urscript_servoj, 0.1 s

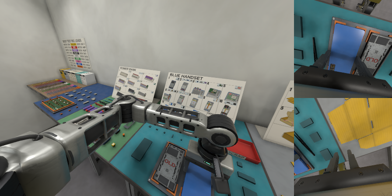R joints 109 71 -106 132 -84 87 -109, 321 -258 84, 0 0 -100, -19 -98 0, 28. L joints 79 13 -85 103 81 -95 -92, 364 -19 32, 0 0 -100, 1 100 0, 76. Torso joints 319. Base. Camera 119 46 421, 77 45 -46, 50 -87 0
servoj([1.8999, 1.2415, -1.8531, 2.3068, -1.4710, 1.5221, -1.9065]) # right
rq_move(190) # right
servoj([1.3872, 0.2213, -1.4840, 1.7913, 1.4053, -1.6531, -1.5981]) # left
rq_move(79) # left
set_torso([0.319])
set_base([0.000, 0.000, 0.0000])

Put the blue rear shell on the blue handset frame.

servoj([1.3839, 0.2220, -1.4866, 1.7901, 1.4012, -1.6505, -1.5973]) # left
rq_move(93) # left
